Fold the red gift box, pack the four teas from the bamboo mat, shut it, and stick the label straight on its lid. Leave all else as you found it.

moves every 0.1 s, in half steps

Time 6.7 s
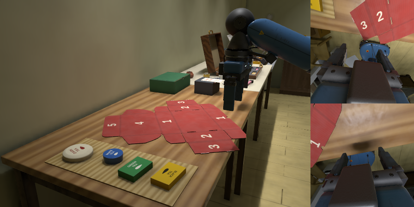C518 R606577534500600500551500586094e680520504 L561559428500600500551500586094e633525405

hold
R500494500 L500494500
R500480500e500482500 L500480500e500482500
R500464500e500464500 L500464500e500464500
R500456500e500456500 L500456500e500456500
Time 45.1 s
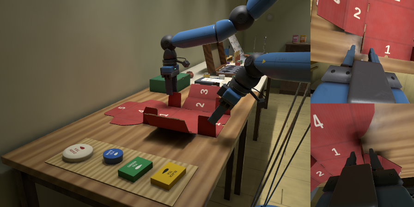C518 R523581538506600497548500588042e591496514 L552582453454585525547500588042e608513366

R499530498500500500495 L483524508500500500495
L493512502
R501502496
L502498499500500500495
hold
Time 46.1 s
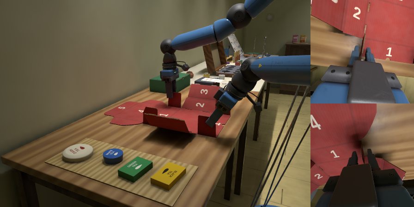C518 R523584537506600497548500588027e589494514 L551584454454585525548500588017e608513368

hold
R500500500500500500495 L500500500500500500495
hold
R500500500500500500495 L500500500500500500497
hold
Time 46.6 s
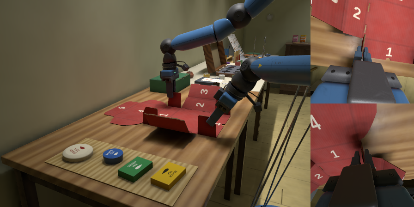C518 R523584537506600497548500588017e588494514 L551584454454585525548500588008e608513368

R502498499500500500495 L500500500500500500497
hold
R500500500500500500497 L502500501500500500497
hold
R500500500500500500497
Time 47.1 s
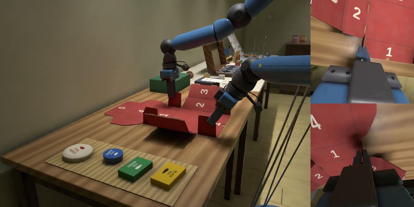C518 R523584537506600497548500588003e589494514 L551584454454585525548500588002e608513368

L500500500500500500505
R500500500500500500497
hold
hold
R500500500501500502505 L498498499
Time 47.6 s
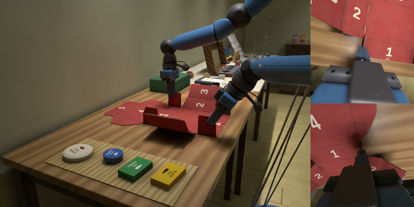C518 R523584537506600497548500588002e588494514 L551584454454585525548500588002e608513368

R502498499506500510500 L496496501496500493500
R507494496510500517500 L493494504492500485500
R509494496509500519500 L493494504490500483500
R509494496509500519500 L493494504490500483500
R509494496510500517500 L490494506490500483500
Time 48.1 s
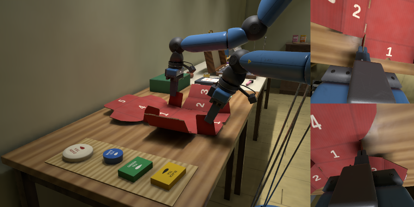C518 R525582536491600505548500588002e602506509 L549582455466592518548501588002e609516375

R508494494510500517500 L490494506492500483500
R508494494508498517500 L490494506492500483500
R508496492508498517500 L490494506492500483500
R510496492508498517500 L490494506492498483500
R510496492508498517500 L490494508492498483500
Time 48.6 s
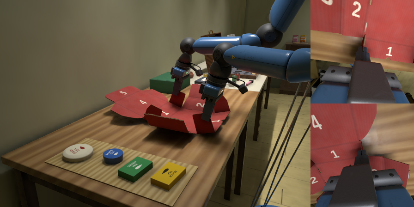C518 R527581535476596514548500588002e616513503 L547581456482598509548500588002e605518385

R510498492505498512500 L490494508492498483500
R510498492502498507500 L490496508492498483500
R512498493501498504500 L487496509493498486500
R513500491501498502500 L487496509493498486500
R513500489499498502500 L487496509493498486500
